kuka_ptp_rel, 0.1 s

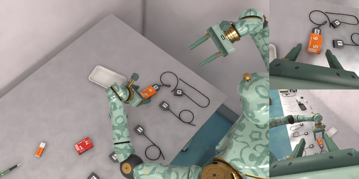R joints 110 36 -38 123 -117 99 -18, 455 -47 350, 39 74 -54, 92 -30 26, 60. L joints 81 28 -52 80 -116 104 -89, 601 80 35, -13 -65 -75, -98 18 1, 78. Torso joints 157. Camera 196 564 1215, 33 -35 -87, -73 -68 0

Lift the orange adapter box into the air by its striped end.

L: PTP_REL {A1 -0.45, A2 -0.28, A3 -0.17, A4 -0.06, A5 -0.13, A6 -0.61, A7 0.16}
